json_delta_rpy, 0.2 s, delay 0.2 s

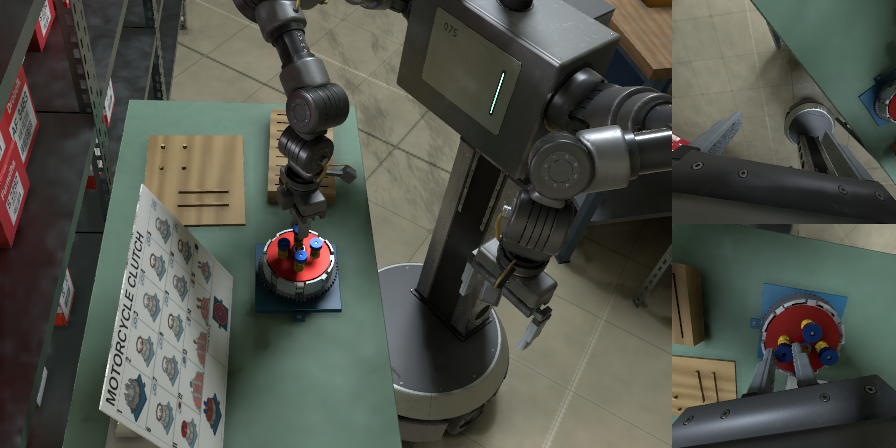R 493 -29 124, 0 0 -100, 22 98 0, 24. L 448 390 293, 0 0 -100, 0 -100 0, 110. Camera 1080 665 1151, -47 -48 -74, -78 62 9

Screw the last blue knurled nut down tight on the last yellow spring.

{"right": {"rotation": {"roll": 0.0, "pitch": 0.0, "yaw": -6.0}, "grip": 0.10}}
